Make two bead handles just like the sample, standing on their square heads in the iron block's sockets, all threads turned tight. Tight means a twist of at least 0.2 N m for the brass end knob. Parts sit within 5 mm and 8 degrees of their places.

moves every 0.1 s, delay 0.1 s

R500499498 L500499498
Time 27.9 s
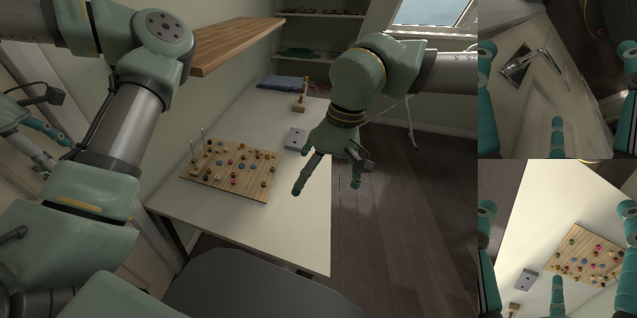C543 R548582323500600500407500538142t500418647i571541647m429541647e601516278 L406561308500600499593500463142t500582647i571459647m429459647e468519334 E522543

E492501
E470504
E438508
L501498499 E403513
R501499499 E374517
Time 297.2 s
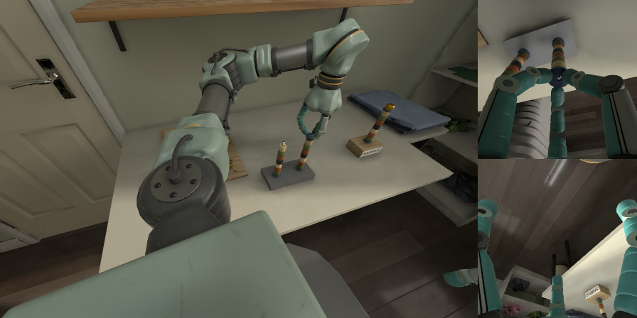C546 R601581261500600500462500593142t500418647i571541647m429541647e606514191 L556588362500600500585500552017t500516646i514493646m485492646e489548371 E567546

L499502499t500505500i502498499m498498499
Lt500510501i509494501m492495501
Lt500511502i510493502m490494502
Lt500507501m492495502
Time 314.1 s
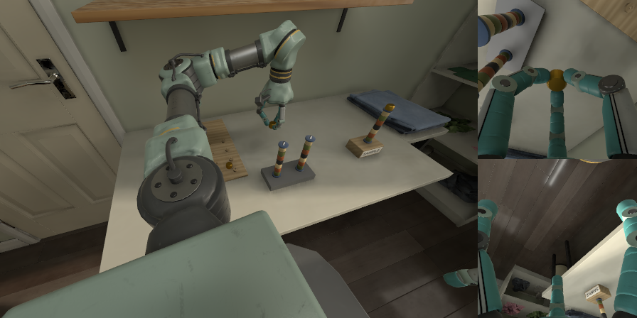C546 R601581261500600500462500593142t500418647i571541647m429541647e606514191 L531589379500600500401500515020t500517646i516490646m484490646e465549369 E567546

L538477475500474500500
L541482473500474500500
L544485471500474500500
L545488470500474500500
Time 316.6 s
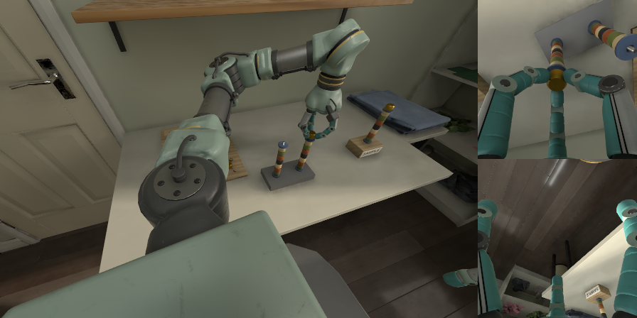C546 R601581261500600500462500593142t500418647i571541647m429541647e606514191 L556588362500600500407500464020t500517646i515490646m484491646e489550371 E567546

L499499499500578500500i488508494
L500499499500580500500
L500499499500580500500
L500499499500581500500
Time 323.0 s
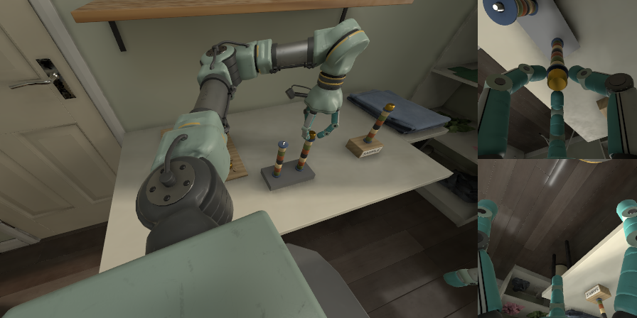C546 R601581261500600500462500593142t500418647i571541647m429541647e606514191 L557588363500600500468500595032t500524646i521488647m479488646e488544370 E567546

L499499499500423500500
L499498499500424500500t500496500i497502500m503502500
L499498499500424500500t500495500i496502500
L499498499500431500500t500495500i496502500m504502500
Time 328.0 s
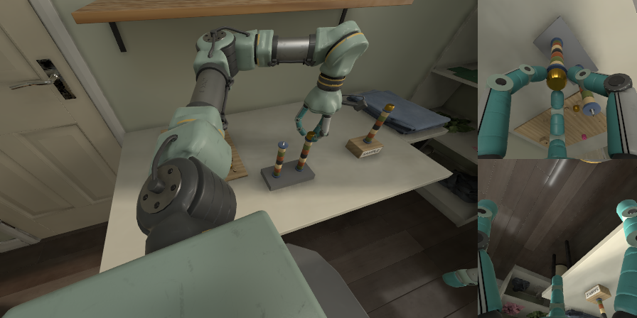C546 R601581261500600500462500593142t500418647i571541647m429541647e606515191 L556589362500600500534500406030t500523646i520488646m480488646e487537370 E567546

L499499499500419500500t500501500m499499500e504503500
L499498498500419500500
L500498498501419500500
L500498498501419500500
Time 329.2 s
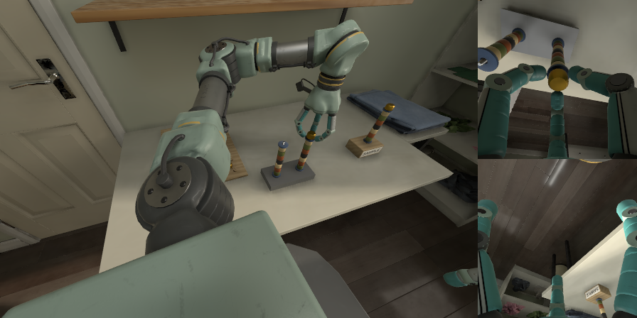C546 R601581261500600500462500593142t500418647i571541647m429541647e606514191 L556588362500600500538500592033t500524646i521488646m479488646e487542370 E567546

L499499498500419500500
L499499499500420500500
L499498498500420500500
L500498499500420500500
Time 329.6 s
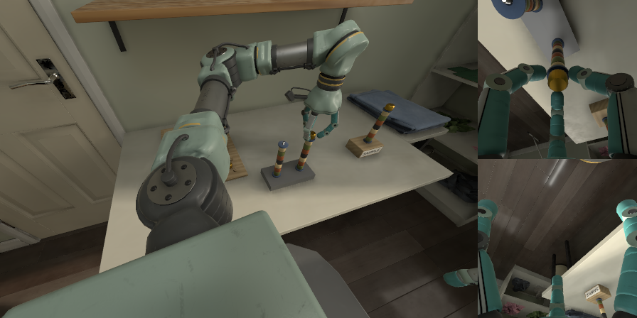C546 R601581261500600500462500593142t500418647i571541647m429541647e606514191 L556588362500600500457500590033t500524646i521488646m479488646e488545371 E567546

L500498498500419500500t500497500i497502500m503502500
L500499499500419500500t500491500i496502500m508505500
L499499499500427500500t500496500i496502500e505507500
L499499499500465500500t500496500i496502500m504502500
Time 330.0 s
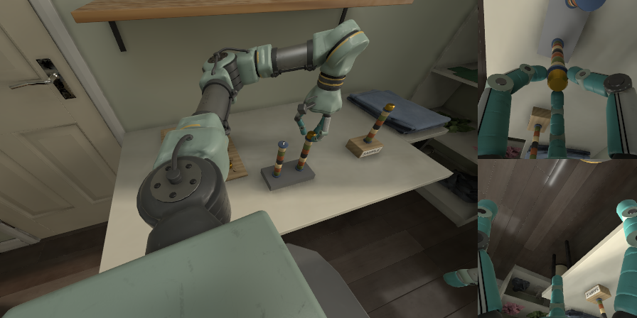C546 R601581261500600500462500593142t500418647i571541647m429541647e606514191 L557588362500600500404500529027t500521646i519489646m481489646e489548371 E567546

L499498499500511500500t500499500i497501499
L499498498500549500500t500494498i492503497m506504497
L499498499500569500500t500492497i489505495m509506495
L499498499500577500500t500492496i490506495m510506494
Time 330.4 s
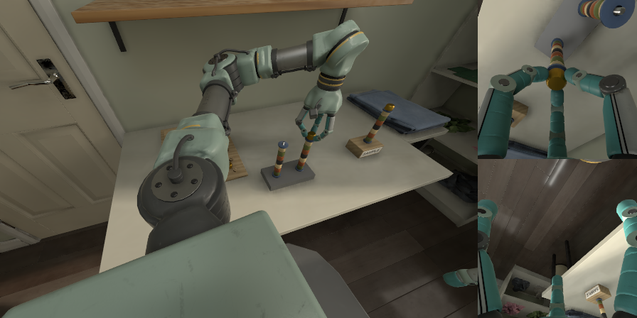C546 R601581261500600500462500593142t500418647i571541647m429541647e606514191 L556589362500600500401500514022t500518647i517490647m484491647e489548371 E567546

L499498499500580500500i492507495
L499498498501581500500t500492496i491508495m512505494
L500498498501581500500t500491496i490509494m514505494
L500498498500581500500t500490496m514506493
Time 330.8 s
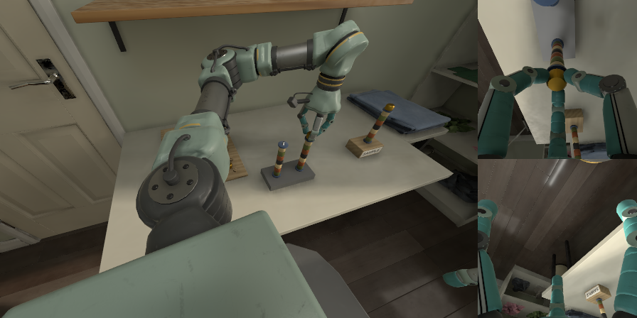C546 R601581261500600500462500593142t500418647i571541647m429541647e606514191 L556589362500600500450500587020t500517646i516490646m484492646e488545370 E567546

L500498498500581500500m514506493
L499498499500581500500
L499498499500581500500i489509493
L499498499500581500500
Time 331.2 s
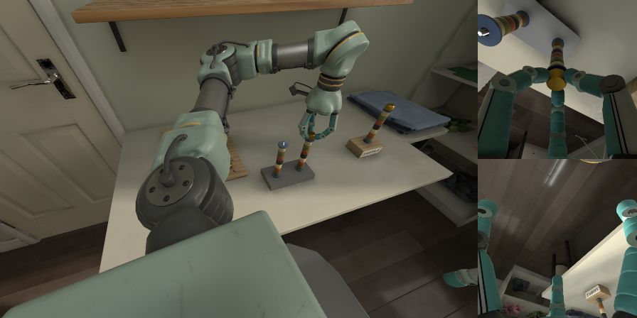C546 R601581261500600500462500593142t500418647i571541647m429541647e606514191 L556589362500600500521500598020t500517646i516490646m484492646e488543370 E567546

L499498498500581500500
L499498498500581500500
L499497498500581500500e501488498
L499497499500581500500
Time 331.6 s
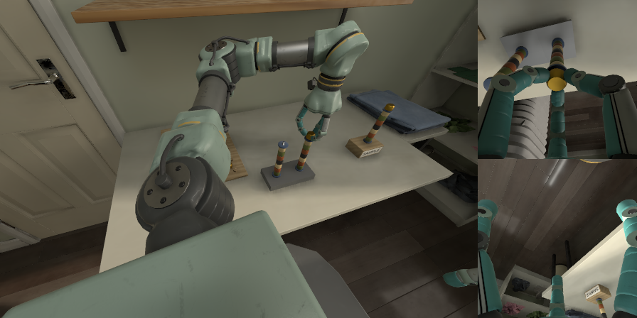C546 R601581261500600500462500593142t500418647i571541647m429541647e606514191 L556589362500600500591500541020t500517646i516490646m484492646e487540370 E567546

L499497499500581500500
L499498499500580500500t500490495i490510494m514505493
L500498499500580500500
L500498499500581500500
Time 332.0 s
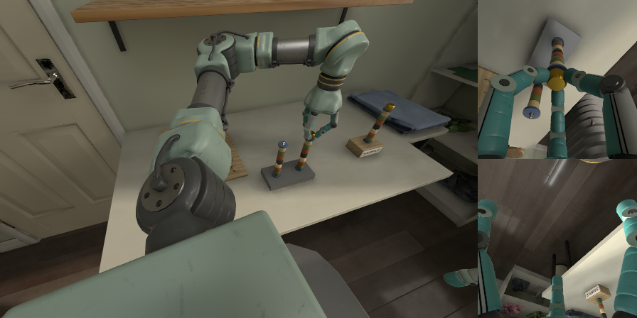C546 R601581261500600500462500593142t500418647i571541647m429541647e606514191 L556589362500600500595500469020t500517646i517491646m484492646e487537370 E567546

L500497499500581500500
L499497498500581500500
L499497498500581500500m512507494
L499498498500581500500
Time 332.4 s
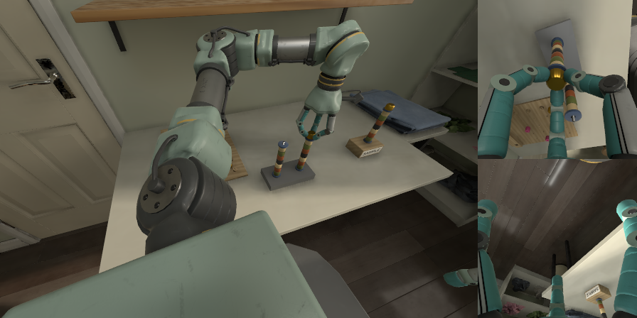C546 R601581261500600500462500593142t500418647i571541647m429541647e606514191 L556589363500600500541500409020t500517646i517491646m485491646e487536369 E567546

L499498499500581500500
L499498499500581500500
L500498499500577500500
L500498498500558500500
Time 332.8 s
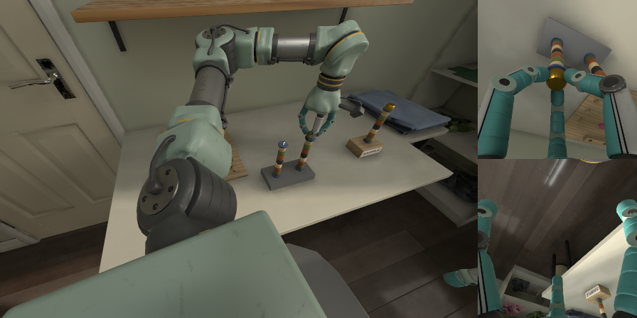C546 R601581261500600500462500593142t500418647i571541647m429541647e606514191 L556589362500600500460500408020t500517646i517491646m485491646e486534369 E567546

L500498498500535500500
Lt500492496i490507495m510505495
Lt500493497i493506496m508504496
L499497499
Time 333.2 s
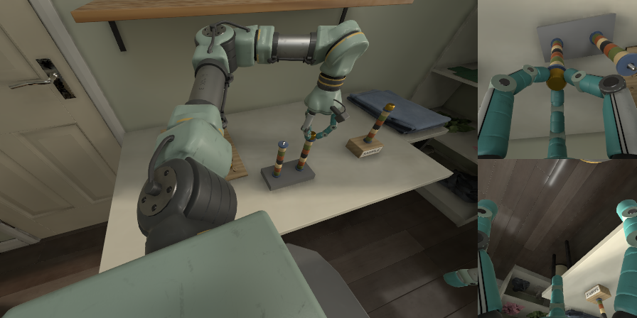C546 R601581261500600500462500593142t500418647i571541647m429541647e606514191 L556589362500600500421500439020t500518646i517491646m485491646e486533369 E567546

hold
hold
L499498499t500495498i494505497m506503497
L499499499500496500500t500498499i498502499m502501499
L499499498500477500500t500501500i501500500m499500500
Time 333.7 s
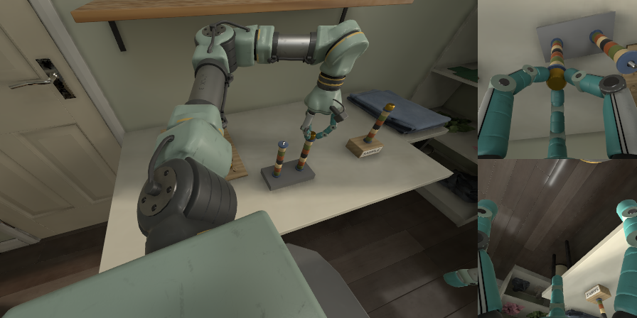C546 R601581261500600500462500593142t500418647i571541647m429541647e606514191 L556589362500600500420500439021t500518646i518491646m484491646e486533369 E567546

L499499498500454500500t500502500i502499500m498499500e504500500
L499499498500435500500t500503500i503498500m497498500
L499499499500425500500t500503500
L500499499500422500500m497499500
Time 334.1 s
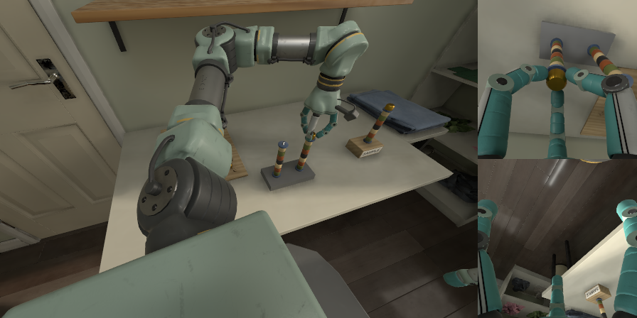C546 R601581261500600500462500593142t500418647i571541647m429541647e606514191 L556589362500600500463500407028t500521646i521489646m482489646e486534369 E567546

L499499499500420500500t500502500i500499500m498499500
L499498499500420500500
L499498499501419500500t500501500m499499500
L499498499501419500500t500501500
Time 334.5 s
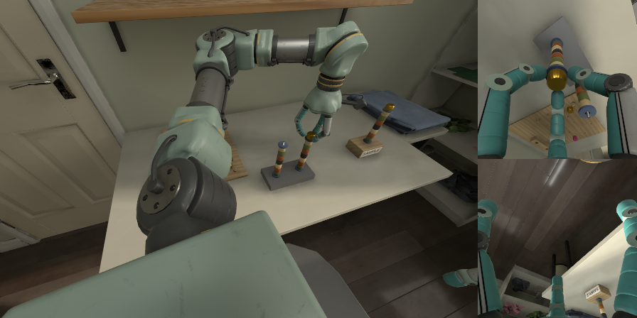C546 R601581261500600500462500593142t500418647i571541647m429541647e606514191 L556589362500600500533500406031t500523646i521488646m480489646e486535369 E567546

L499498498500419500500
L500499498500419500500
L499499498500419500500
L500499499500419500500
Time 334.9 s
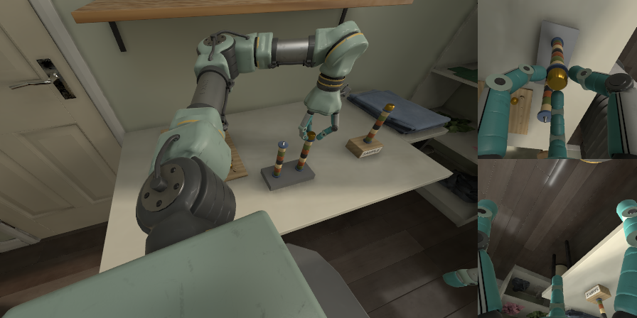C546 R601581261500600500462500593142t500418647i571541647m429541647e606514191 L556589362500600500592500462032t500524646i521488646m479488646e487538370 E567546

L499498499500419500500
L500498499500419500500
L499498499500419500500e503506501
L500498499500419500500
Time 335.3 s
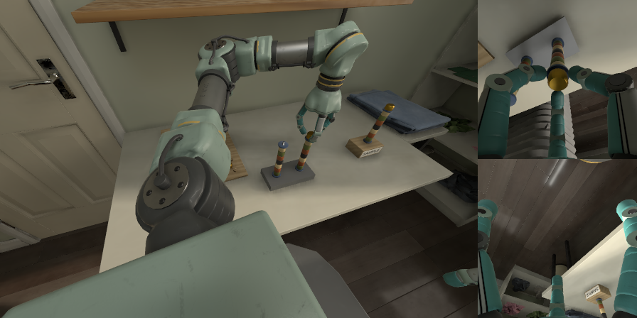C546 R601581261500600500462500593142t500418647i571541647m429541647e606514191 L556589362500600500585500552032t500524646i521488646m479488646e487541370 E567546

L499498499501419500500
L499499498501420500500
L499499498500420500500
L500499498500420500500
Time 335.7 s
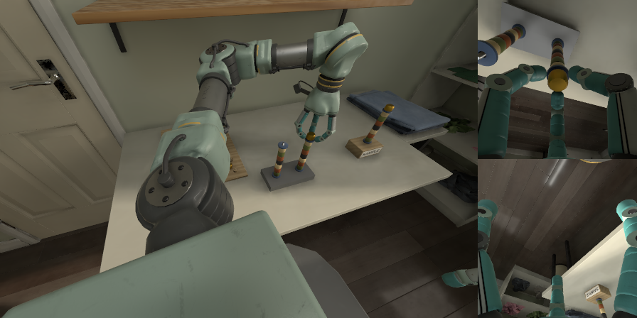C546 R601582261500600500462500593142t500418647i571541647m429541647e606515191 L556589363500600500529500596032t500524646i521488646m479488646e487543370 E567546

L500498499500419500500
L500498499500419500500
L500498499500419500500
L499498498500419500500e504507500
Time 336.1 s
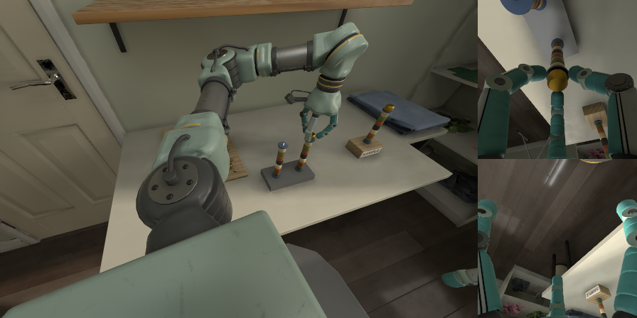C546 R601582261500600500462500593142t500418647i571541647m429541647e606515191 L556589363500600500448500586032t500524646i521488646m479488646e488546371 E567546

L499498498500419500500t500496500i497502500m503502500
L499499498500419500500i496502500m504502500
L499498499500427500500t500496500i496502500m504502500
L500499499500466500500t500496500i496502500m504502500
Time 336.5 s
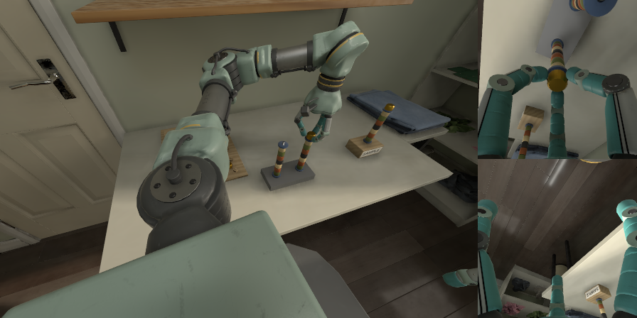C546 R601581261500600500462500593142t500418647i571541647m429541647e606515191 L556589362500600500402500519026t500521646i518490646m482489646e489547371 E567546

L499498499500511500500t500496500i496502500m504502500
L500499499500549500500t500499500i499501500m501501500
L499498499500569500500t500496498i494504497m506504497
L499499499500577500500t500492496i489507494m512507494
